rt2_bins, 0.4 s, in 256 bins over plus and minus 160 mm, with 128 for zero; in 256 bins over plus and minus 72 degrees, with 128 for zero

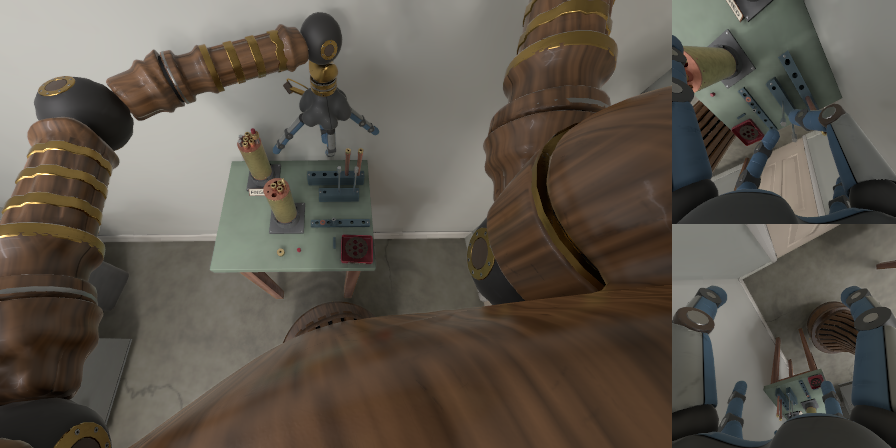R 108 -751 427, 0 0 -100, 0 100 0, 195, tips 0 -110 179, 109 0 179, 0 109 179, -109 0 179. L 592 -199 258, -2 0 -100, 99 -14 -2, 27, tips 0 23 179, 146 0 157, 0 -23 179, -146 0 158. Base. Camera 94 -27 830, 39 -16 -91, -37 -93 0

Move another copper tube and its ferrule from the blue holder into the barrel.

0 128 128 128 128 128 128 0 128 128 128 128 128 128 128 128 128 128 128 128 142 73 106 130 128 136 220 128 128 128 128 128 128 128 128 128 128 128 128 128 128 128
